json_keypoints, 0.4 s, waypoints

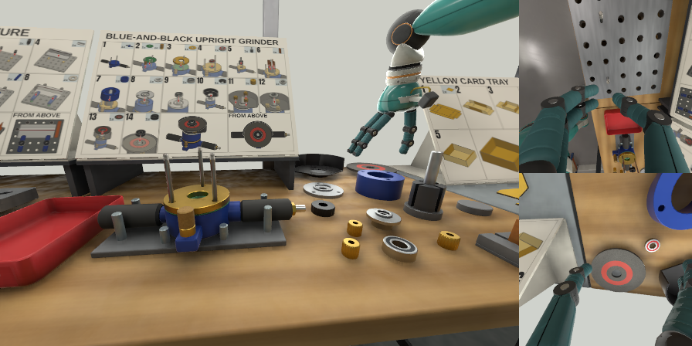R 615 -391 83, 15 -20 -97, 1 98 -20, 114, tips 0 -29 155, 12 102 129, -12 102 129. L 372 452 195, 0 0 -100, 98 -17 0, 19, tips 0 19 145, 12 -18 146, -12 -18 147. Base. Head -6 16. Camera 190 -10 147, 96 -10 -27, -11 -99 0
{"right": {"points": [597.1, -367.2, 199.3, 614.5, -456.8, 96.4, 615.9, -325.0, 69.8], "thumb": [0.0, -29.3, 154.8], "index": [11.5, 102.0, 128.7], "middle": [-11.5, 102.3, 128.5]}, "left": {"points": [371.6, 452.0, 315.4, 391.4, 448.8, 195.5, 352.9, 455.5, 195.3], "thumb": [0.0, 18.6, 145.1], "index": [11.5, -17.7, 146.5], "middle": [-11.5, -17.7, 146.7]}, "base": [0.0, 0.0, 0.000], "head": [-0.107, 0.276]}

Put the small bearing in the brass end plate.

{"right": {"points": [604.7, -315.2, 204.0, 597.2, -381.8, 84.0, 610.4, -248.3, 84.1], "thumb": [0.0, -29.7, 154.8], "index": [11.5, 101.8, 128.6], "middle": [-11.5, 102.0, 128.5]}, "left": {"points": [372.0, 452.3, 314.8, 391.9, 449.0, 194.9, 353.1, 455.8, 194.7], "thumb": [0.0, 19.5, 145.1], "index": [11.5, -18.5, 146.5], "middle": [-11.5, -17.6, 146.8]}, "base": [0.0, -0.1, 0.000]}
